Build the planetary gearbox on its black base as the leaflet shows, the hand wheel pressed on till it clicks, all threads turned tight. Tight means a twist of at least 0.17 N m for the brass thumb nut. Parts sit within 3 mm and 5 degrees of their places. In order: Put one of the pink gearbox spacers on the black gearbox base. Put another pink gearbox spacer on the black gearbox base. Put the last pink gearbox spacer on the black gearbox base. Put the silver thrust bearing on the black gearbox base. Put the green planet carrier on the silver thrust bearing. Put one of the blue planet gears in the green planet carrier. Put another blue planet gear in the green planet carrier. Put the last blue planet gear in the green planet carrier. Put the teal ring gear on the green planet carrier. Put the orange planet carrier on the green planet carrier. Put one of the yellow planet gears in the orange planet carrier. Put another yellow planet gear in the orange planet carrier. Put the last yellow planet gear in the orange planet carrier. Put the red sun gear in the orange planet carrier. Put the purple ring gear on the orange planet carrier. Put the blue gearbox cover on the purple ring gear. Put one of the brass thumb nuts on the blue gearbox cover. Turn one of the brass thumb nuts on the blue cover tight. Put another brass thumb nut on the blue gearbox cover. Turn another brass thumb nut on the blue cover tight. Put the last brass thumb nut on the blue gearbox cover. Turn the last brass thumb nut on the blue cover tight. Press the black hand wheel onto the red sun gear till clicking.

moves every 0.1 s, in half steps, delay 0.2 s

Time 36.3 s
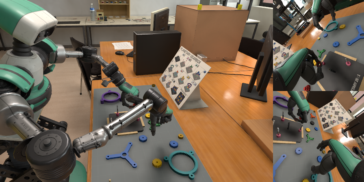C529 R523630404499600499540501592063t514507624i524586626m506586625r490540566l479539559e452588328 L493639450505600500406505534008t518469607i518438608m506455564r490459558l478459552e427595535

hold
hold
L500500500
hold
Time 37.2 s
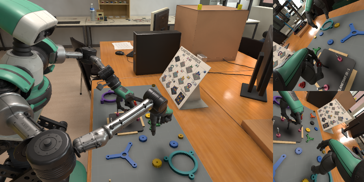C529 R523630404499600499540501592063t514507624i524586626m506586625r490540566l479539559e452588328 L488643449502600500406502535008t518469607i518438608m506455564r490459558l478459552e426597535

hold
hold
hold
L499504498
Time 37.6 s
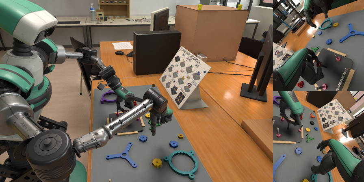C529 R523630404499600499540501592063t514507624i524586626m506586625r490540566l479539559e452588328 L488644448498600499406499535008t518469607i518438608m506455564r490459558l478459552e427597534

L499508498502500499500
L500508500
L500506500
L500504500
hold
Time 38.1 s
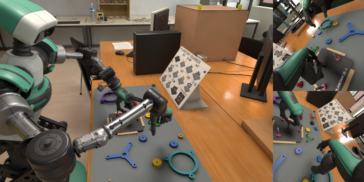C529 R523630404499600499540501592063t514507624i524586626m506586625r490540566l479539559e452588328 L488645448499600500406499535008t518469606i518438608m506455564r490459558l478459552e427598534

hold
L500500500t500499499i500503499
Lt500500501i500501500
Lt500501500i500499500
